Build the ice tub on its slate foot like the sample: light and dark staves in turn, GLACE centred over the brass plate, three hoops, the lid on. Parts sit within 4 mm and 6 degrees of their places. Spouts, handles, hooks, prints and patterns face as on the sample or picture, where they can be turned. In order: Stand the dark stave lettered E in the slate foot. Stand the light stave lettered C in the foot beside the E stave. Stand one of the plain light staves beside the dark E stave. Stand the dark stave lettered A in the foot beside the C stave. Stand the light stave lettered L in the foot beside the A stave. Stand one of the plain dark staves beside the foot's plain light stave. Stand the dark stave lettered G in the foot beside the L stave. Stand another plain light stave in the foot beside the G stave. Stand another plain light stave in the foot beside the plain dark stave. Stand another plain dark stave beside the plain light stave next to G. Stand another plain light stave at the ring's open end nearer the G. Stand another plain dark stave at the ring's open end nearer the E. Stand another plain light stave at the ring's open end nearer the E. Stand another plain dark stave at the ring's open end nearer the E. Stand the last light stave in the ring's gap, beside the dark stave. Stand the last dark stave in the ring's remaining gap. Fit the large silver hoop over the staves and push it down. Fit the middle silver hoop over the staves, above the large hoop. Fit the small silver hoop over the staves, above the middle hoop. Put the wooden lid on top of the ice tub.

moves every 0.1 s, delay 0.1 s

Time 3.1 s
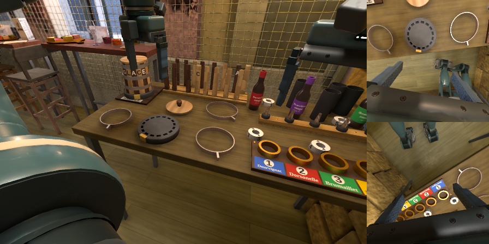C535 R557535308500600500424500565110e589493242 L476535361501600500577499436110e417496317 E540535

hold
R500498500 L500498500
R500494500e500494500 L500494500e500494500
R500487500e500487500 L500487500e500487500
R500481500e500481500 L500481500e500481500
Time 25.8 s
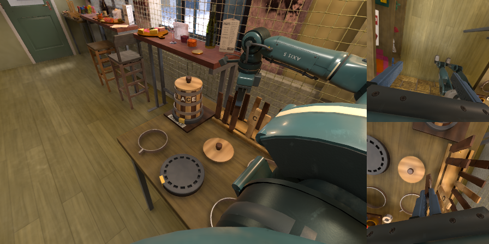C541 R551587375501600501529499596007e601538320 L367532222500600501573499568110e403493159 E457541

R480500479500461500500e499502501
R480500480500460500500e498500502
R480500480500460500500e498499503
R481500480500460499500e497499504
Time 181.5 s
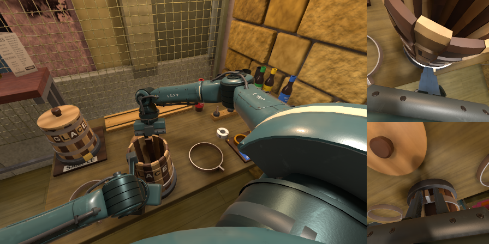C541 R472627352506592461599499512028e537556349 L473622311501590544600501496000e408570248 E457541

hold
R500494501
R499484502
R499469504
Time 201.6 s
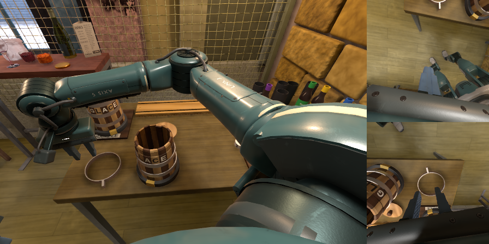C541 R429600325496599514405500468032e503539342 L427581269502599510600498500000e379547207 E457541

R499564501
R500559501
R501547501
R500530500
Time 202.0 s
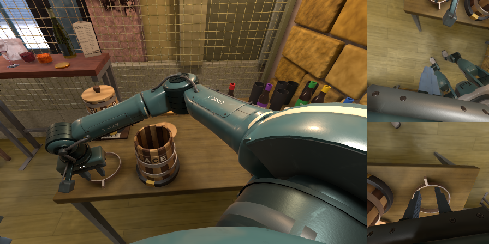C541 R429626325496599515406501466032e500552339 L427581268502599510600498500000e379547207 E457541

R500515500
hold
hold
hold
hold
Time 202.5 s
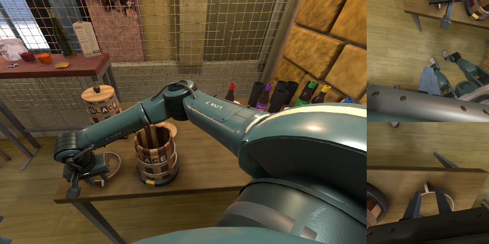C541 R429631325495599515406500466032e500556338 L426581269502599510600498500000e379547207 E457541

hold
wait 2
R502508500
R503516500
R503520500500500499500
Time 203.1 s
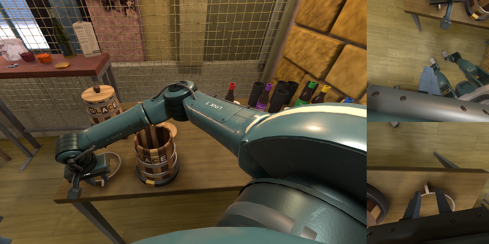C541 R429633325495599515406500466032e500556338 L426581269502599510600498500000e379547207 E457541

R501517500
R500511500
hold
hold
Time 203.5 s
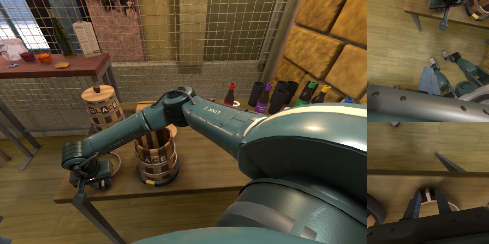C541 R430639325496599515406501466032e500560337 L426581268502599510600498500000e379547207 E457541

hold
R500500500500500500468
hold
hold
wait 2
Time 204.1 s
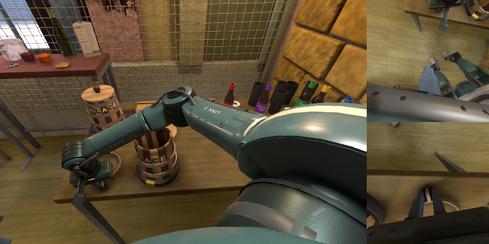C541 R430639325496599515406501466014e500560337 L426581269502599510600498500000e379547207 E457541

hold
hold
hold
R500495500
R500486500
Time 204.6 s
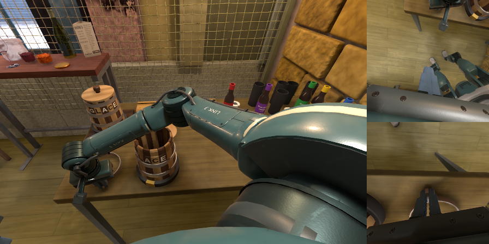C541 R430639325496599515406501466007e500560337 L427581268502599510600498500000e379547207 E457541

R500472501
R501458502
R503449505
R505445507
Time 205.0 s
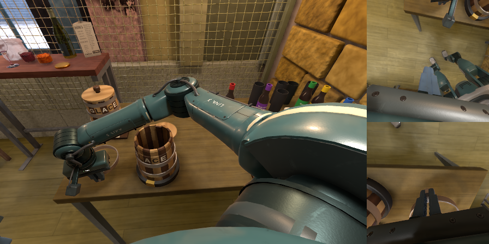C541 R430626325496599515406501466007e501554339 L427581268502599510600498500000e379547207 E457541

R503448507500505501500e505471507
R497455505500514501500
R489463504500523500500
R484473502500530500500
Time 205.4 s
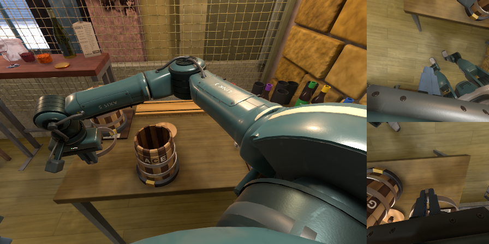C541 R430605328497599515402500480007e503543342 L426581269502599510600498500000e379547207 E457541

R481478504500534500500
R482481506500534500500
R485482508500534500500
R487484511500534500500
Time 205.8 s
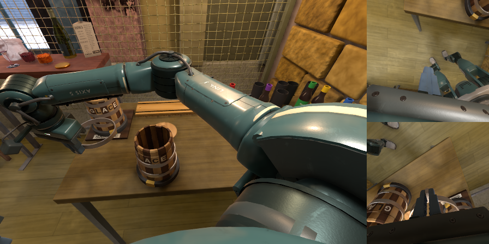C541 R422596330505599514404501529007e494539337 L427581268502599510600498500000e379547207 E457541

R489486514501534501500
R492488515501533501500
R496489517500534500500
R499490519500534500500
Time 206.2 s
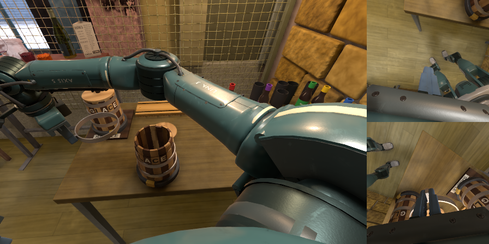C541 R418590336511599510431500573007e488536332 L427581268502599510600498500000e379547207 E457541

R502492520501534500500
R505493520501534500500
R508495521500534500500
R511496522500534500500
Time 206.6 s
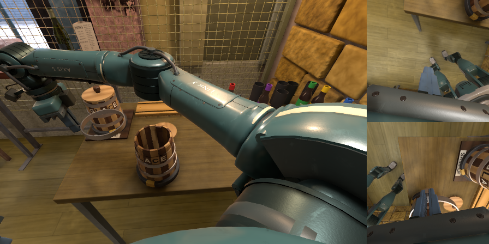C541 R419586345514599504477500597007e485535329 L427581269502599510600498500000e379547207 E457541

R515497522500534500500
R518498522500534500500
R522499522500534499500
R524499519500533499500
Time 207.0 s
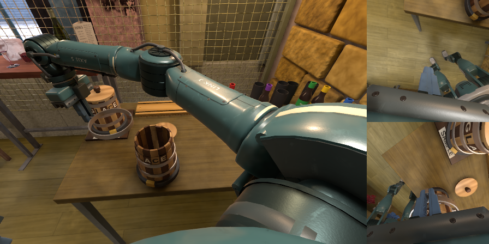C541 R426586355514599496527500596007e489535333 L426581268502599510600498500000e379547207 E457541

R528499518500534500500
R531499516500535500500
R533499514499535500500 L505500504
R535499513499535500500 L511501512501501500500
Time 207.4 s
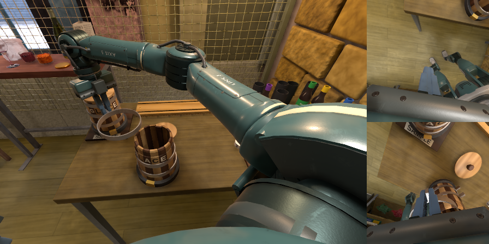C541 R438585362510599490571500570007e501536341 L427581269502599510600498500000e379547207 E457541

R538499510500534499500 L521503522501503500500
R540499507500534499500 L530504532502505500500
R543500504499534500500 L537504539503506501500
R545500501499534500500 L539504541503507501500
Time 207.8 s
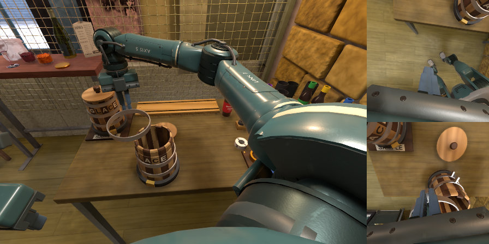C541 R455585366504599487597500526007e521537349 L437582280503599512600498495000e382548219 E457541

R546500497499532499500 L539504541503507500500
R546501494499529499500 L539504541504507500500
R539506493499520500500 L539504541504507501500
R529511495499509500500 L539505541504507501500
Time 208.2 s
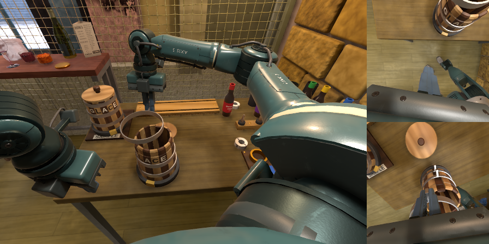C541 R474586364498599487598500481007e544539351 L454584297503599516599500485000e393548240 E457541

R518513497 L536505542503506500500
R508514499 L530507543503505500500
R502512499 L523507539
L513507529
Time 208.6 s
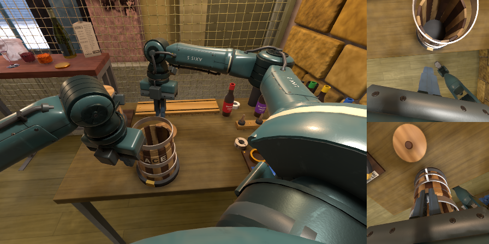C541 R481592363497599486597499477007e554541349 L468587315503598519597501476000e408548256 E457541

L505505518
Le502496502
R500499500
R500499500499501500500 L499499500
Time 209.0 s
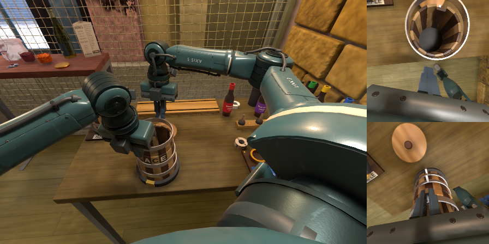C541 R481592363497599486597499477007e554542349 L471588322503598520597501476000e414547260 E457541

hold
hold
hold
L500500499500501500500
R500500499
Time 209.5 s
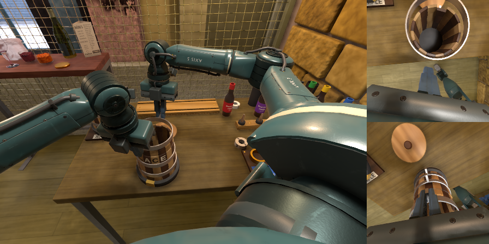C541 R481592363497599486597499476007e554542349 L471588322503598520597501476000e414546260 E457541

hold
hold
hold
R501501500500500500500 L502501506
R501502500501500499500 L504502511500499499500
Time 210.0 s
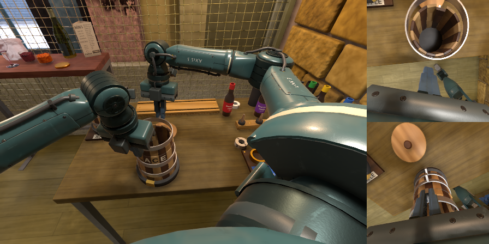C541 R481592363497599486597499476007e554542349 L471588321504598520597501475000e414546260 E457541

R501503500 L504504511
R500505499499500500500 L502506508
R500506499 L501509504
R500507500 L500511501
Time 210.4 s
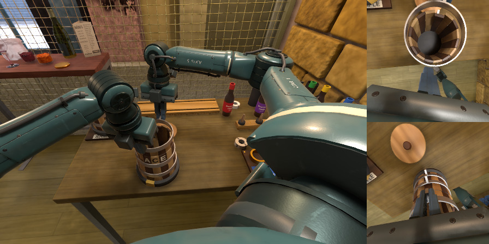C541 R481594363498599486597499476007e554542349 L472589326504598520597500476000e417547262 E457541

R500509501e500499500 L500512500
R499511501501500500500 L499513500
R499513500 L498515500
R499514500500500500500 L498515500
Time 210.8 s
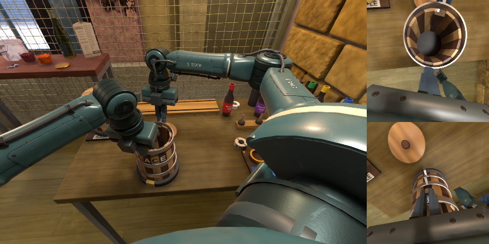C541 R481597363498599485597499477007e554543350 L472594326505598521597500476000e417549262 E457541

R499512500 L498512500
R501511501498501500500 L499509501
hold
hold
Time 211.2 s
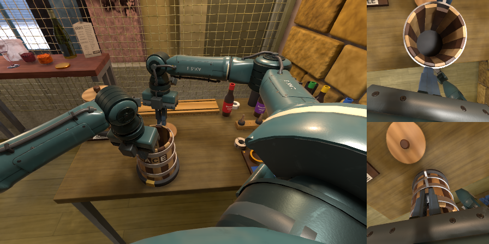C541 R481601363497599485597499476007e554544350 L472597327504598521597501476000e417551262 E457541

R500504501 L500504500
R500502501 L500503500
R500502501500500500500 L500502500
hold
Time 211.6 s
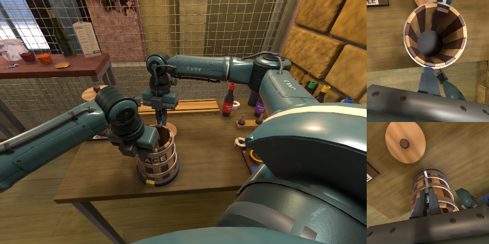C541 R481601363497599484597499476007e554544350 L472596326504598521597501476000e417551262 E457541

hold
R500502501500500500521
hold
R500502500
hold
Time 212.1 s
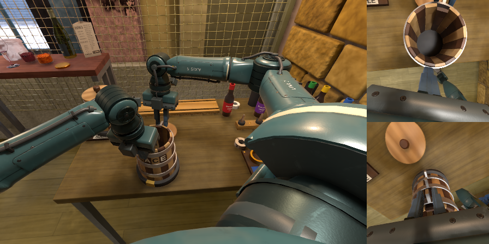C541 R481601363497599484597499476024e554544349 L472596326504598520597501476000e417551261 E457541

hold
hold
R501495502500500499500
R502486504501500498500
R501474503502499497500
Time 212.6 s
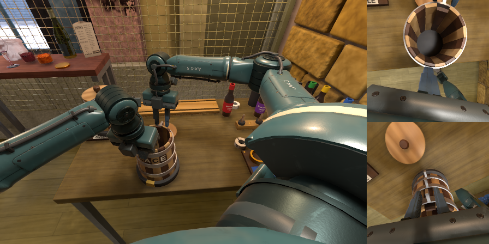C541 R482600363498599484597498476028e554544349 L472597326504598520597501476000e417551261 E457541

R500464499502499494500
R496468487502499492500
R491488469502500492500
R490509465501500495472
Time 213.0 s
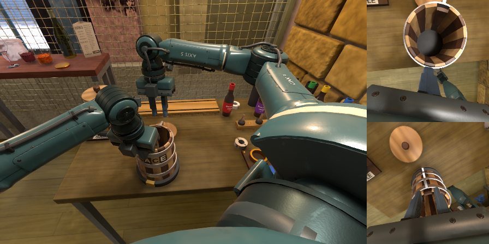C541 R481587360507599488597490477028e550539350 L472597326504598520597501476000e417551262 E457541

R493522476
R497525490500500499500 L500504500
R499523497 L500506500
R500515502 L500507500
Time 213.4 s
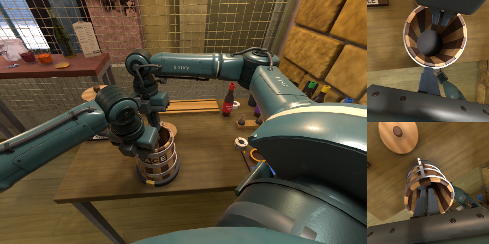C541 R478596351511599489597487477000e547542351 L472597326504598520597501476000e417551262 E457541

R502508507
R502502509
R501501507
R501500505
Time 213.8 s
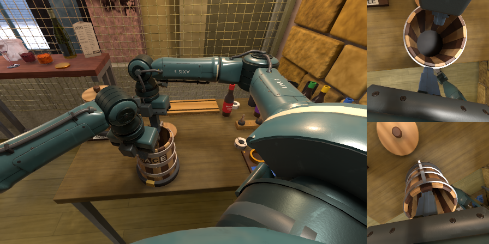C541 R479599353511599488597487478000e547543351 L472597326504598521597501476000e417551262 E457541

R501500506
hold
hold
R500499502 L500506500
R499496499 L500503500
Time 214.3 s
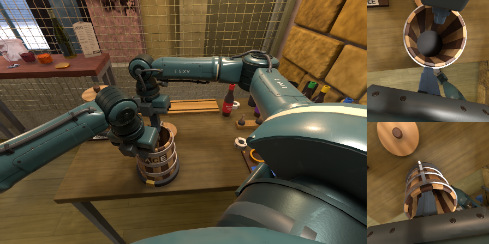C541 R479598353511599488597487478000e547543351 L472597327504598521597501476000e417551262 E457541

R498489496 L500502500
R498480495
R499480496
R500489498
